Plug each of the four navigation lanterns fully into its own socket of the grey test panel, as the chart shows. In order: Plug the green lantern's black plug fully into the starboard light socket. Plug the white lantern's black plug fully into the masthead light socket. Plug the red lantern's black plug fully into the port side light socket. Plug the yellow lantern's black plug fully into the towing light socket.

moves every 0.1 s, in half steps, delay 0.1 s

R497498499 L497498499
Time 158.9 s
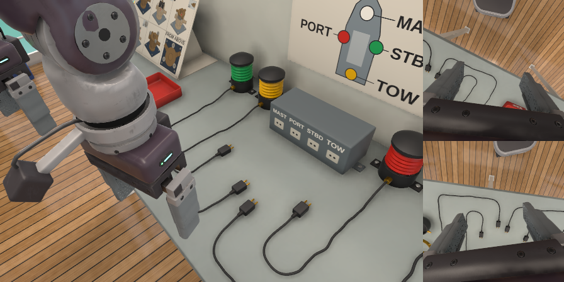C544 R477577303500600500416500555094e453459281 L418571345500600500416500554094e383458325

B504500501
B514502504
B526503508
B538504512
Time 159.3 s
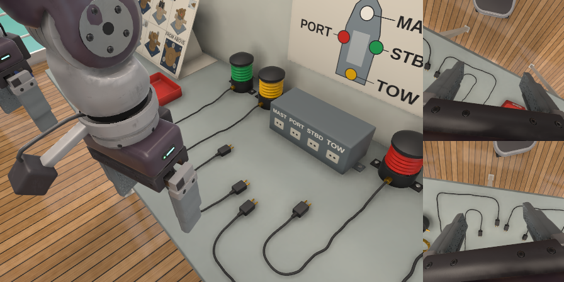C544 R478577306501600500416500554094e454459284 L418571348500600500415500553094e383458328

B547506515
B552507517
B554507517
B552506516
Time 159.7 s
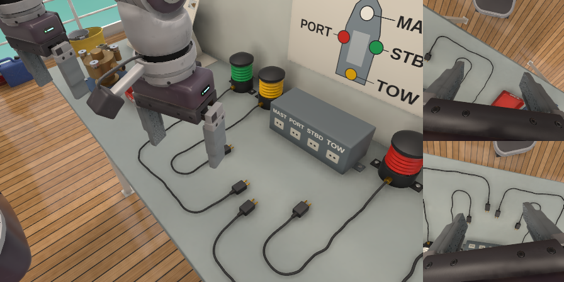C544 R486578332500600500413500550094e462459305 L424572371499600499413500549094e389458346

B546505514
B536505512
B525503508
B513501504
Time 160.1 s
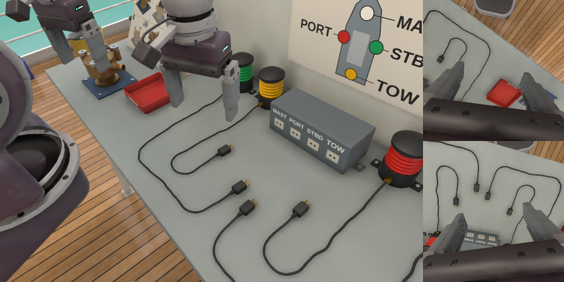C544 R491578354500600499411500546094e469459326 L428572390499600499411500545094e394458364

hold
hold
hold
hold
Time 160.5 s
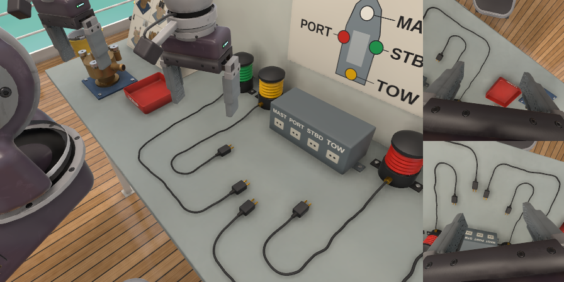C544 R491577354500600500411500546094e470459330 L428571390500600500411500545094e395458367

hold
hold
hold
hold
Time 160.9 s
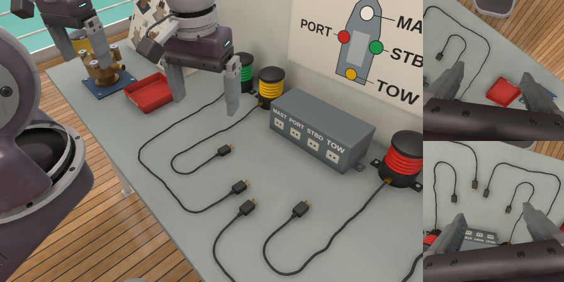C544 R492578356500600500411500546094e470459330 L428572391500600499411500545094e395458368

R503518497500506500460
R511542501500512500460
R521568508500516500466
R528590510500518500500 L501500502
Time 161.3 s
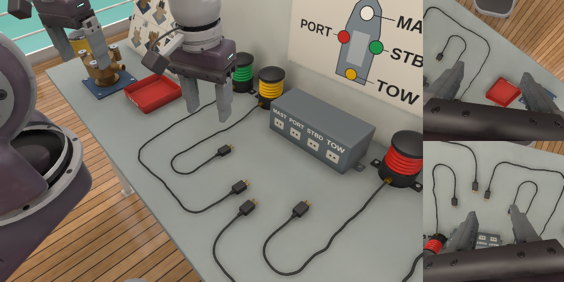C544 R493584355500600500414500551054e473462333 L428571390500600500411500545094e395458368

R530600507501520497500
R527604504501522497500
R520604502501524497500
R517602501501524497500
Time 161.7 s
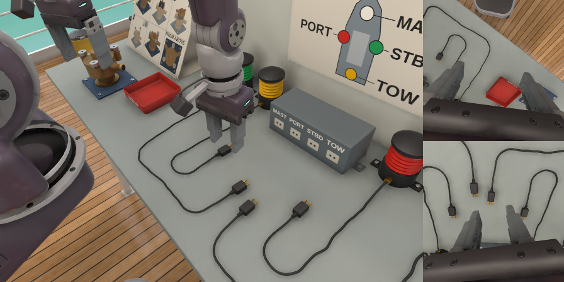C544 R500607357499600499424500564042e486480345 L429571391500600499411500545094e395458368

R513598502501522497500
R509592503501522497500
R507568502501522497500
R503542501501520497500
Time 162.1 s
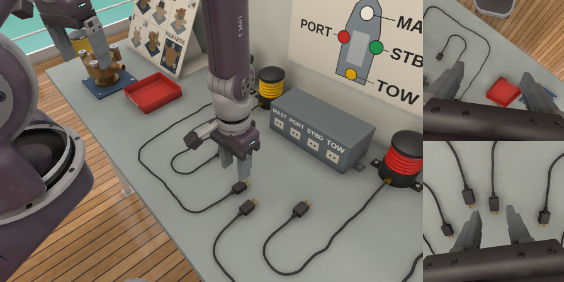C544 R503628358499600499436500577042e495500351 L428571391500600500411500545094e395458367

R500522500501514497500
R497510499501510497500
R497504499
R500502500
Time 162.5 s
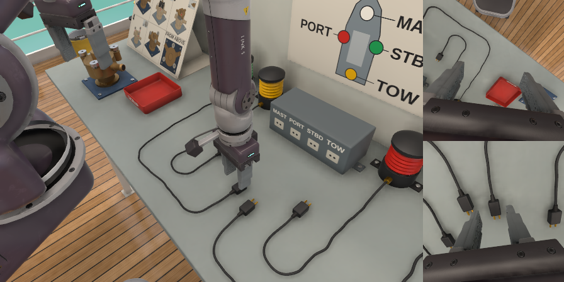C544 R503633358500600500444500583042e496507351 L428571391500600499411500545094e395458367

R500500500500500500500
hold
hold
hold
hold
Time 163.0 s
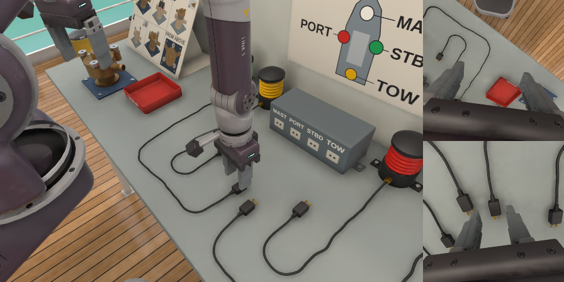C544 R504634358500600500444500583042e496508351 L428571391500600499411500545094e395458368

hold
R496496499
hold
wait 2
R497514499
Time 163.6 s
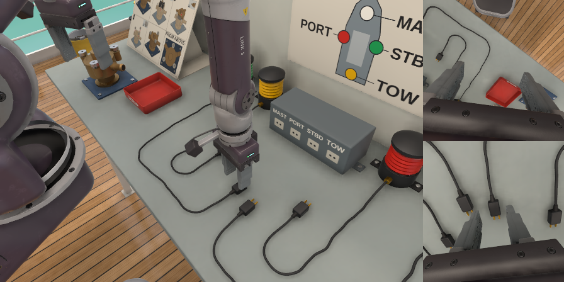C544 R503633358500600500444500583042e495507351 L428571391500600499411500545094e395458368

R497532499500498500500
R498538501
R499536503502498499500
R498528501
